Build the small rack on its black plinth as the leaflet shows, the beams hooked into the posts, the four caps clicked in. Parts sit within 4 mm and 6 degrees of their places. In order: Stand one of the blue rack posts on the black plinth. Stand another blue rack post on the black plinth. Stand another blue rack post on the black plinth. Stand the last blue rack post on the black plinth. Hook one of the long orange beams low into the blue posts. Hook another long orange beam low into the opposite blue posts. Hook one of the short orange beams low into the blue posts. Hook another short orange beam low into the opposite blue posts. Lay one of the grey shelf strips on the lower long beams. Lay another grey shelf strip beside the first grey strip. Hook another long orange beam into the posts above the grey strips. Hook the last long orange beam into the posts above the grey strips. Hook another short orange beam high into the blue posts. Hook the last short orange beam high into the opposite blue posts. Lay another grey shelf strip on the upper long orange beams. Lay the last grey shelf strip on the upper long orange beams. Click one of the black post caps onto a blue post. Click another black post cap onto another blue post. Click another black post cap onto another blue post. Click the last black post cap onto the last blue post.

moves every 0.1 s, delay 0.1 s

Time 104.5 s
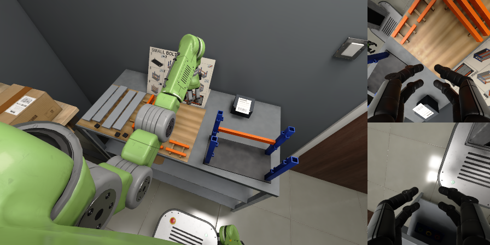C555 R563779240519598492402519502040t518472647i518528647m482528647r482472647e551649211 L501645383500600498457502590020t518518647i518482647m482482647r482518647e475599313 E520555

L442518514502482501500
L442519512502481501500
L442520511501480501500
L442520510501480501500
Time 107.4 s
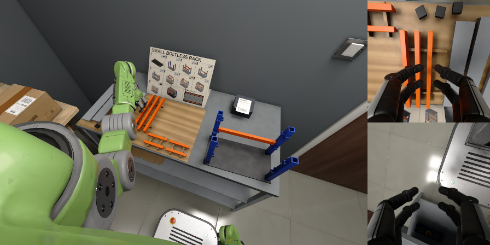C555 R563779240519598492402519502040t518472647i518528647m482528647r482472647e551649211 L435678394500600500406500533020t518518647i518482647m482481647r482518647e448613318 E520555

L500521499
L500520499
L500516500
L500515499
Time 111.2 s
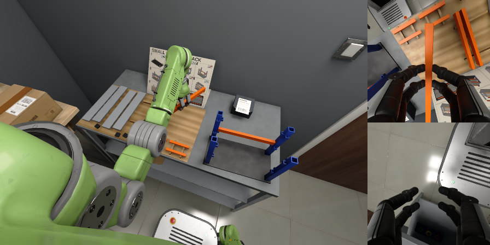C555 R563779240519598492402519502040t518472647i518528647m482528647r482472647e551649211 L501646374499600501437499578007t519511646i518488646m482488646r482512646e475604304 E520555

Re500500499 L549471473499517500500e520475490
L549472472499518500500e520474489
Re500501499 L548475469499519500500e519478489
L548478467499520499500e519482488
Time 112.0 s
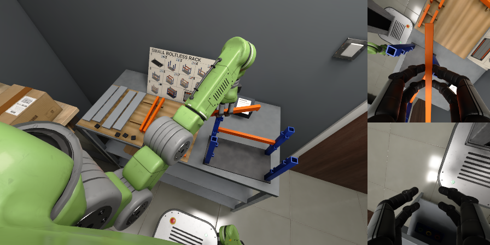C555 R563780240519598492402519502040t518472647i518528647m482528647r482472647e551649211 L542628346499600501492499600007t519511646i518488646m482488646r482512646e492589293 E520555

L538495457499522499500
L533500459499520499500
L527505464499518499500
L518515474500513499500
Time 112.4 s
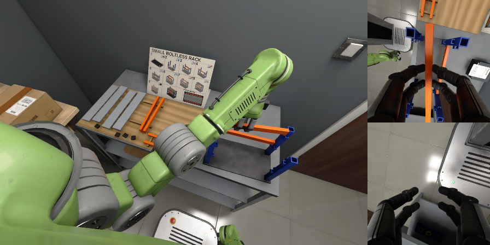C555 R562780240519598492402519502040t518472647i518528647m482528647r482472647e550649212 L558628329499600500523500597007t519511646i518488646m482488646r482512646e498589287 E520555

L508529486500506499500
L501539495
L498543499
L498541500500500499500
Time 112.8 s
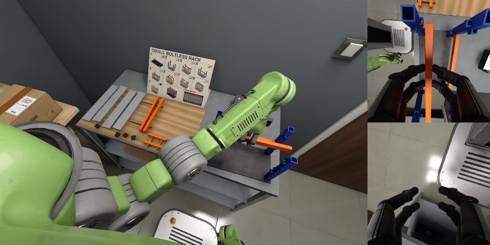C555 R563780240519598492402519502040t518472647i518528647m482528647r482472647e551649212 L560644326499600500529501596007t519511646i518488646m482488646r482512646e498600284 E520555

L498538499
L498534498
L497529496
L497522495
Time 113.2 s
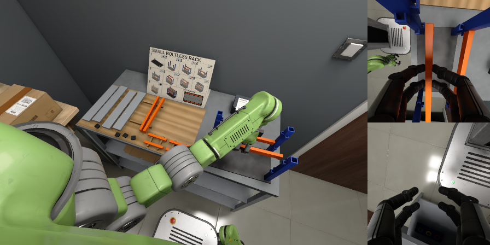C555 R562780240519598492402519502040t518472647i518528647m482528647r482472647e550649212 L560660325499600500529501596007t519511646i518488646m482488646r482512646e497610283 E520555

L497516496
L498510498
hold
hold
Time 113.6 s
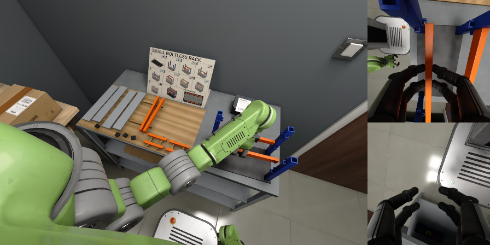C555 R563780240519598492402519502040t518472647i518528647m482528647r482472647e551649212 L560665324500600500529500596007t519511646i518488646m482488646r482512646e496613282 E520555

hold
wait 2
L498499499
L497499499
hold
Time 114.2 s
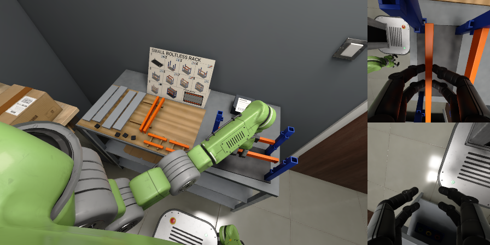C555 R562780240519598492402519502040t518472647i518528647m482528647r482472647e551649212 L559665324500600500529500596007t519511646i518488646m482488646r482512646e496613282 E520555

hold
L499499500
hold
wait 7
L499499495499501500500
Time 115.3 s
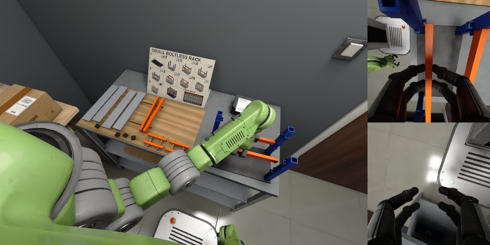C555 R563780240519598492402519502040t518472647i518528647m482528647r482472647e551649212 L559665324500600500529500596007t519511646i518488646m482488646r482512646e496613282 E520555

L498499491499500500500
L497499490499497500500
L496499490499495500500
L495499492
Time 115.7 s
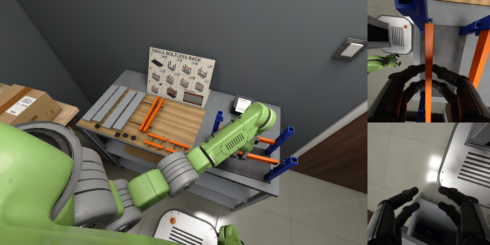C555 R562780240519598492402519502040t518472647i518528647m482528647r482472647e551649212 L558665320499600498525502597007t519511646i518488646m482488646r482512646e494614281 E520555

L494500495500499500500
L495500496
L496501495500502500500
L496502494500505500500t500474485m500536477r500465478
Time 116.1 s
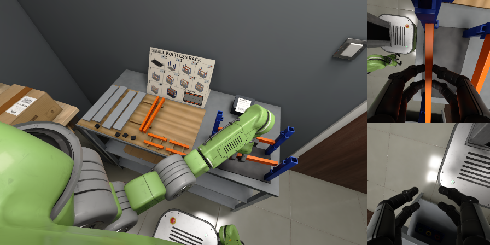C555 R563780240519598492402519502040t518472647i518528647m482528647r482472647e551649212 L557665318499600498526502597007t519511646i518488646m482488646r482512646e493615279 E520555

L497502494500506500500
L498503496
L500504498500501499500
L500505499
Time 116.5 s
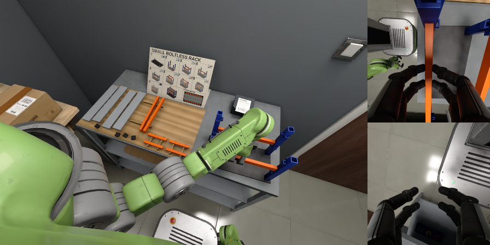C555 R563780240519598492402519502040t518472647i518528647m482528647r482472647e551649212 L557667317499600499531502595007t519511646i518488646m482488646r482512646e492616278 E520555

L499505499
L499505500
L499505500
L499505499
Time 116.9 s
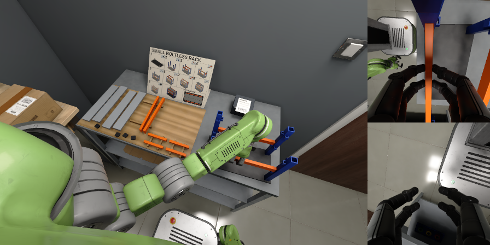C555 R563780240519598492402519502040t518472647i518528647m482528647r482472647e551649212 L557670317499600498531502595007t519511646i518488646m482488646r482512646e492617278 E520555

L499505499
L499503499
hold
hold
Lt500485493i500522489m500522490r500479490
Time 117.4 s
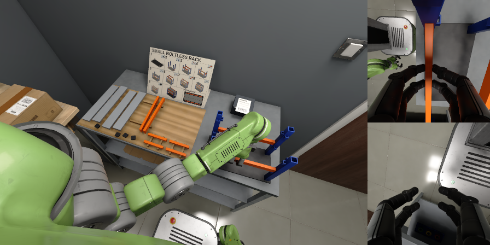C555 R563780240519598492402519502040t518472647i518528647m482528647r482472647e551649212 L557671317500600499531501595010t519512646i518487646m482487646r482513646e492618278 E520555

Lt500499499i500502499m500502499r500498499
L498501499t500501500i500499500m500499500r500501500
Lt500501500i500499500m500499500r500501500
Lt500501500i500499500m500499500r500501500
Lt500502500i500498500m500498500r500502500
Lt500507500i500493500m500493500r500507500
Lt500508500m500493500r500507500
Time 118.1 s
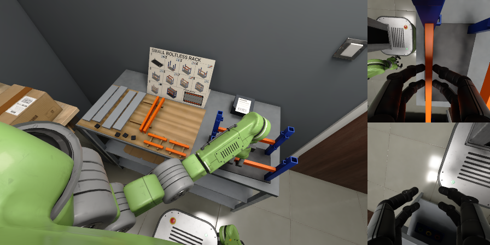C555 R563780240519598492402519502040t518472647i518528647m482528647r482472647e551649212 L557672317500600498531502595014t519515646i518485646m482485646r482515646e491618278 E520555

Lt500505500i500495500r500505500
hold
L499496500
L499488500t500500501
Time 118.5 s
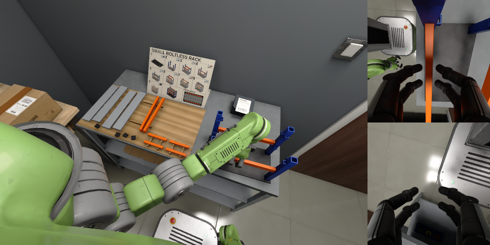C555 R563780240519598492402519502040t518472647i518528647m482528647r482472647e551649212 L557671317500600498531502595026t519521646i518479647m482479647r482521647e492618278 E520555

L499478499
L500466499
L499455499
L499446499
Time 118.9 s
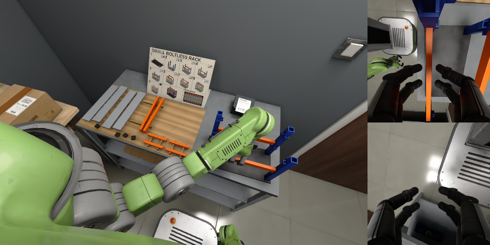C555 R563780240519598492402519502040t518472647i518528647m482528647r482472647e551649212 L557660317500600499531501595026t519521647i518479647m482479647r482521647e492611278 E520555

L498443501
L497445504
L491456513499498501500t500498499i500502499m500502499r500498499
L483472528499496501500t500493498i500508498m500508498r500492498
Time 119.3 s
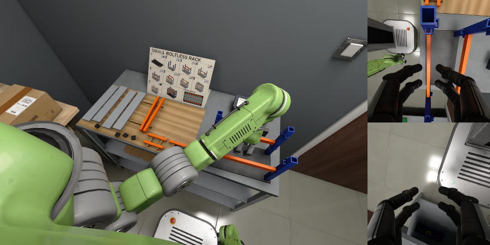C555 R563780240519598492402519502040t518472647i518528647m482528647r482472647e551649212 L556637319500600499530501595026t519521647i518479647m482479647r482521647e494597281 E520555

L474487539499495501500t500498500i500502500m500502500r500498500
L466498545499496502500t500494498i500508498m500508498r500493498
L459505545499498502500t500502501i500498501m500498501r500502501
L452510540500501503500r500502501
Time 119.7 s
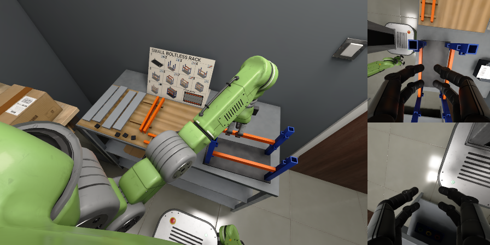C555 R562780240519598492402519502040t518472647i518528647m482528647r482472647e551649212 L544633336498600496524504597015t519516645i518485645m482485645r482516645e490592289 E520555

L448514531500504504500e482510509
L447521522499506504500
L448530516498507504500t500501500
L451538510496507504500
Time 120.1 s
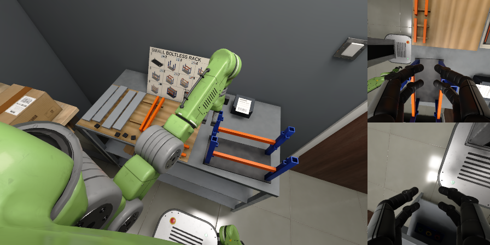C555 R563779240519598492402519502040t518472647i518528647m482528647r482472647e551649211 L521640349493600495530507595020t519518647i518482646m482482646r482518646e481597291 E520555

L456545505494506503500
L463549502494503501500
L469549501494500500500
L474546500494498500500e490519503
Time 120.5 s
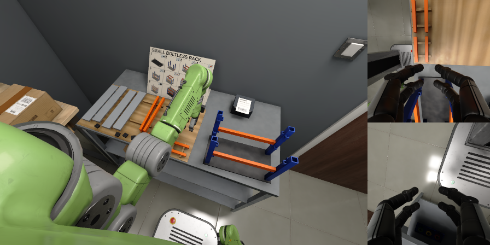C555 R563779240519598492402519502040t518472647i518528647m482528647r482472647e551649211 L503660351490599486536517592021t519519647i518482646m482482646r482518646e475607291 E520555

L480540500496498499500e492514503
L486534499497498499500e494514502
Re500500501 L491526498498498499500e496515501
L495518497
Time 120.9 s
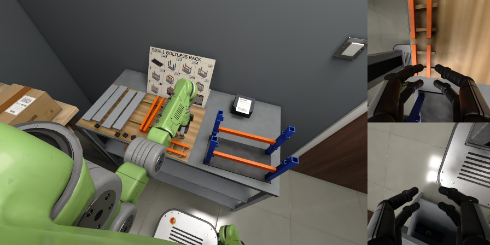C555 R563779240519598492402519502040t518472647i518528647m482528647r482472647e551648210 L496677351492597479534523591021t519519647i518482646m482482646r482518646e472613293 E520555

L498511496
hold
hold
hold
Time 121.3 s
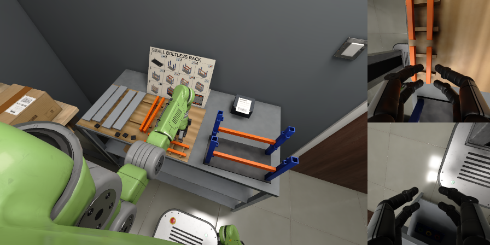C555 R563779240519598492402519502040t518472647i518528647m482528647r482472647e551649211 L495681350492597478533523591021t519519647i518482646m482482646r482518646e472615292 E520555

hold
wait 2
L501500500
hold
L500499499
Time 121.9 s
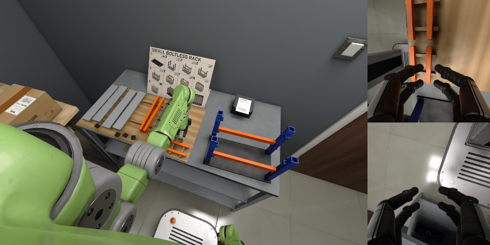C555 R563779240519598492402519502040t518472647i518528647m482528647r482472647e551649211 L495681350492597479533523591021t519519647i518482646m482482646r482518646e472616292 E520555

hold
hold
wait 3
L499506497
L499513496
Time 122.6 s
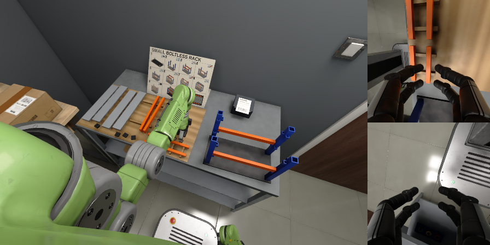C555 R563779240519598492402519502040t518472647i518528647m482528647r482472647e551649211 L495682350492597479533523591021t519519647i518482646m482482646r482518646e472616292 E520555

L499517495
L498518495
L498517495
L498515495
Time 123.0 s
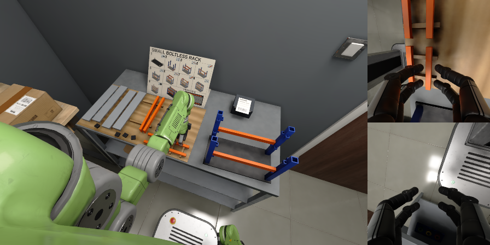C555 R563779240519598492402519502040t518472647i518528647m482528647r482472647e551649211 L495690348492597478533523591021t519519647i518482646m482482646r482518646e471620291 E520555

L499513496
L499510497
hold
hold
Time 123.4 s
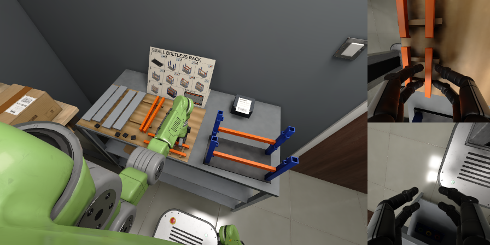C555 R563779240519598492402519502040t518472647i518528647m482528647r482472647e551649211 L494694348492597479533523592021t519519647i518482646m482482646r482518646e471622290 E520555

Lr500502501
hold
Lt500497500i500502500m500502500r500499501
Lt500495500i500504500m500504500r500497501
Lr500496500
Lt500495500i500504500m500504500r500495500
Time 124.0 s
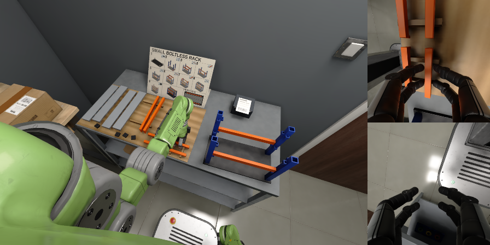C555 R563779240519598492402519502040t518472647i518528647m482528647r482472647e551649211 L494694348493597479533522592015t519515647i518484646m482484646r482516647e471622290 E520555

Lt500495500i500504500m500504500r500495500
Lt499500500i500505500m500505500
Lt500498499i500504499m500504499r500496499
L500501498500500500500t500496498i500507497m500507497r500494497
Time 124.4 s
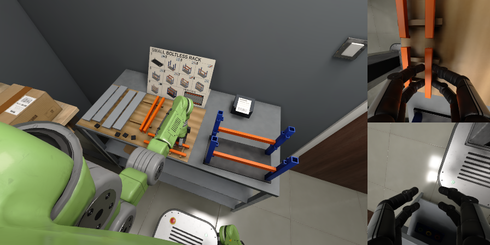C555 R563779240519598492402519502040t518472647i518528647m482528647r482472647e551649211 L494694347493597479533522592012t518514647i518486647m482486647r482514647e471622290 E520555

L500500498t500494498i500506497m500506497
L500495498t500495498
L500488499i500505498m500504498
L499480500t500497499i500503499m500503499r500495498
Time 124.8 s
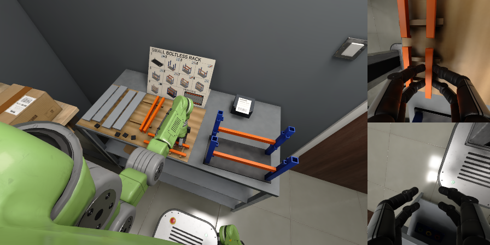C555 R563779240519598492402519502040t518472647i518528647m482528647r482472647e551649211 L494692347493597479533522592011t518513647i518487646m482487646r482514646e471621289 E520555

L499475500500499500500
L501470500501495500500
L502468499501490501500t500496498i500504498
L506472500502480501500i500505498m500505498r500494498
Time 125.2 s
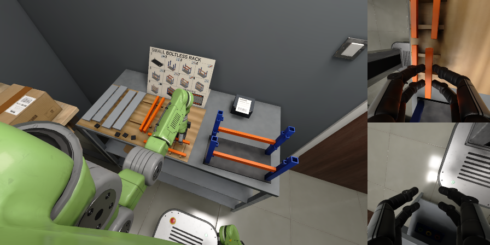C555 R563779240519598492402519502040t518472647i518528647m482528647r482472647e551649211 L495680348494598480526521594011t518513647i518486646m482486646r482513646e470617288 E520555

L509479500503470500500t500495498
L511482501503464500500i500506498
L512483501502462499500
L512483501501461499500
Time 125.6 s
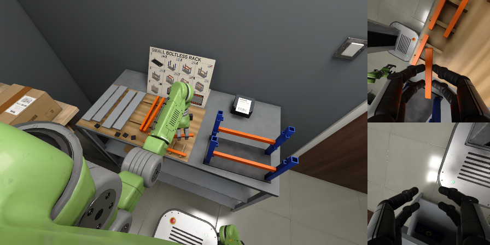C555 R563779240519598492402519502040t518472647i518528647m482528647r482472647e551649211 L500672348504599484476516596011t518513646i518486646m482486646r482513646e470618287 E520555

L511483500501460499500
L512482500500460498500e498504497
L512482500498461497500
L511482501498463496500
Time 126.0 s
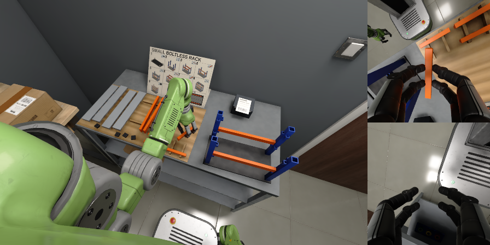C555 R563779240519598492402519502040t518472647i518528647m482528647r482472647e551649211 L505664349514598489426518565011t518513646i518486646m482486646r482513646e469620286 E520555

L512484500498467497500
L517492497497474497500
L522500495498482498500
L527508492499491499500
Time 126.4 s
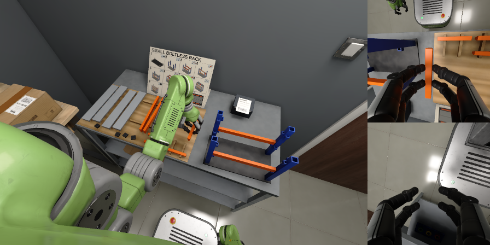C555 R563779240519598492402519502040t518472647i518528647m482528647r482472647e551649211 L513661349522597494408523531011t518513646i518486646m482487646r482513646e470624286 E520555

L531512490
L529511490
L525508491
L519505493
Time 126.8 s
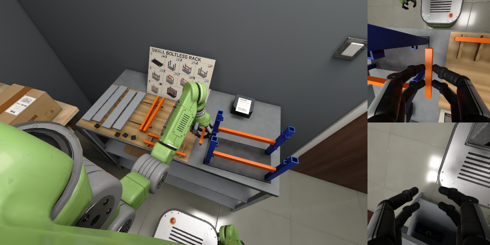C555 R563779240519598492402519502040t518472647i518528647m482528647r482472647e551649211 L525666345522597493407523528011t518513646i518486646m482487646r482513646e474628285 E520555

L512503495
L505501497t500497499i500504499m500504499r500495498
Lm500503499
hold
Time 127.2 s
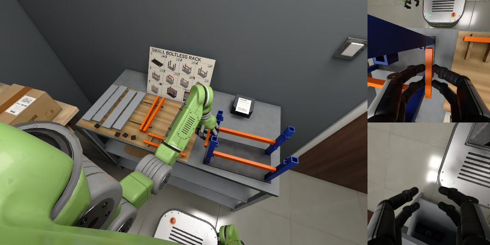C555 R563779240519598492402519502040t518472647i518528647m482528647r482472647e551649211 L529666344522597494407523529011t518513646i518486646m482486646r482513646e476628286 E520555

Lr500496498
hold
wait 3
L502500499500496500500
L504501500500493500500
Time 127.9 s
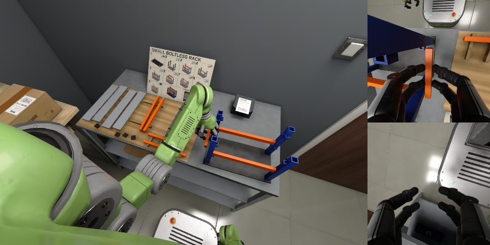C555 R563779240519598492402519502040t518472647i518528647m482528647r482472647e551649211 L529667344522597494406523526011t518513646i518486646m482486646r482513646e476628285 E520555

L505501499500493499500
L504500497500494499500
L502501495
L502500495500501500500
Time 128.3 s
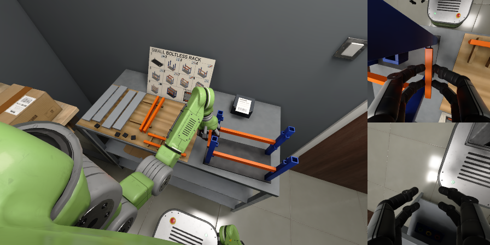C555 R563779240519598492402519502040t518472647i518528647m482528647r482472647e551649211 L531667343523597496405524518011t518513646i518486646m482486646r482513646e476630284 E520555

L503500496500503500500
L505500497500504500500
L507500497500505500500
L508500497500506500500
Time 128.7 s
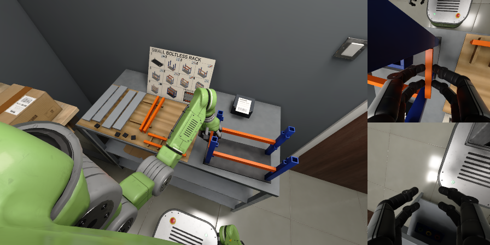C555 R563779240519598492402519502040t518472647i518528647m482528647r482472647e551649211 L534667342523597494406524524011t518513647i518486646m482486646r482513646e477629285 E520555

L506503498500505500500
L503504500
L500505500
L499506499
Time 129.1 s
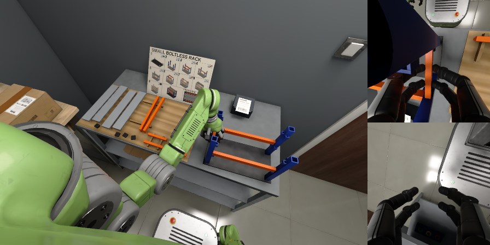C555 R563779240519598492402519502040t518472647i518528647m482528647r482472647e551649211 L536669342522597493407523528011t518513647i518486646m482486646r482513646e478629286 E520555

L499506499
L499506499
L499507499
L500506499
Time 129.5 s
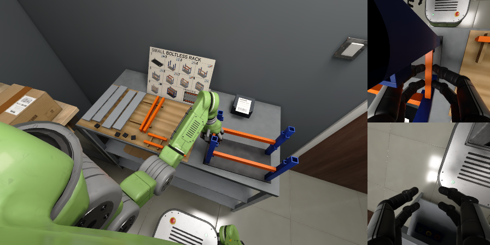C555 R563779240519598492402519502040t518472647i518528647m482528647r482472647e551649211 L535673342523597493407524528011t518513647i518486646m482486646r482513646e478631285 E520555

L500503499
L499502499
Li499505498m499505498r499496499
Lt500496498i499506498m499506498r499496499
Lt500497499i499505499m499505499
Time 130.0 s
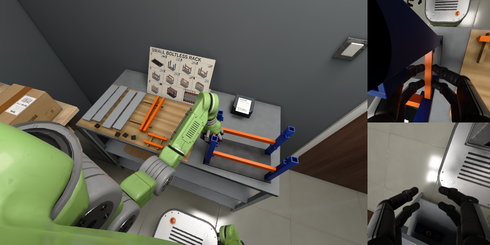C555 R563779240519598492402519502040t518472647i518528647m482528647r482472647e551649211 L536673342523597493407524528011t518513646i518486646m482486646r482513645e478631285 E520555

Lt500499500i500502500m500501500r500499500
Lt500501500i500499500m500499500r500501500
Lt500502500i500499500m500499500r500502500
Lt500502500i500498500m500498500r500502500
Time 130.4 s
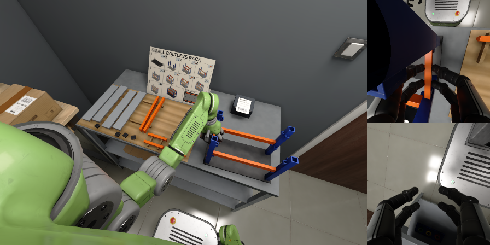C555 R563779240519598492402519502040t518472647i518528647m482528647r482472647e551649211 L536673342523597493407524528013t518514646i518485647m482485646r482514646e478631285 E520555

Lt500503500i500497500m500497500r500503500
Lt500506500i500495500m500495500r500505500
Lm500496500
Lr500504501
